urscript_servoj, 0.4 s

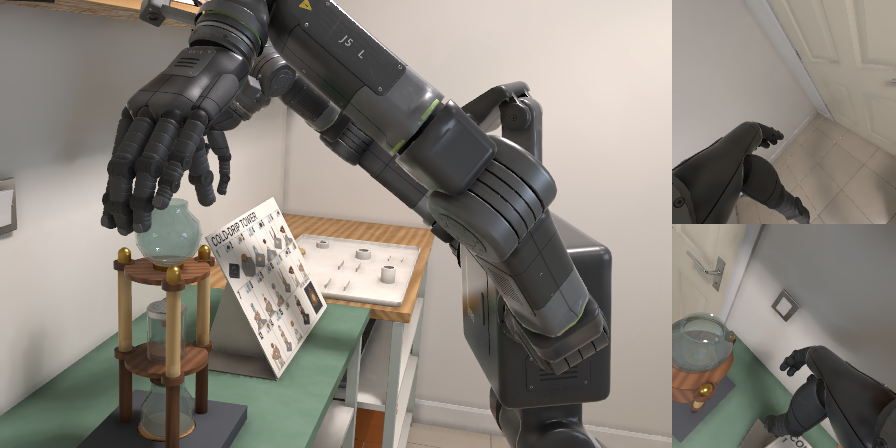R joints 133 17 -87 70 86 -90 53, 577 -51 384, 2 0 -100, 100 0 2, 67, tips 15 6 125, 24 88 126, 6 88 126, -10 40 66, -22 39 60. L joints 151 40 -110 50 74 -109 54, 520 483 467, 0 0 -100, -47 -88 0, 96, tips 15 12 123, 21 -106 124, 4 -106 125, -13 -107 122, -28 -104 102. Torso joints 199. Base. Camera 400 1077 597, -5 -97 -23, -100 3 6
servoj([2.3168, 0.2939, -1.5203, 1.2291, 1.5007, -1.5781, 0.9332]) # right
rq_move(77) # right
set_thumb([0.015, 0.006, 0.125]) # right
set_index([0.024, 0.088, 0.126]) # right
set_middle([0.006, 0.088, 0.126]) # right
set_ring([-0.010, 0.040, 0.066]) # right
set_little([-0.022, 0.039, 0.060]) # right
servoj([2.6293, 0.6951, -1.9247, 0.8722, 1.2970, -1.8986, 0.9392]) # left
rq_move(0) # left
set_thumb([0.015, 0.012, 0.123]) # left
set_index([0.021, -0.106, 0.124]) # left
set_middle([0.004, -0.106, 0.125]) # left
set_ring([-0.013, -0.107, 0.122]) # left
set_little([-0.028, -0.104, 0.102]) # left
set_torso([0.199])
set_base([0.000, 0.000, 0.0000])

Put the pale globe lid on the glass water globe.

servoj([2.3113, 0.5268, -1.5938, 1.4745, 1.4482, -1.6308, 1.1209]) # right
rq_move(76) # right
set_thumb([0.015, 0.005, 0.125]) # right
set_ring([-0.010, 0.041, 0.065]) # right
set_little([-0.021, 0.039, 0.060]) # right
servoj([2.6287, 0.6956, -1.9249, 0.8722, 1.2967, -1.8978, 0.9391]) # left
set_base([0.000, 0.000, -0.0001])
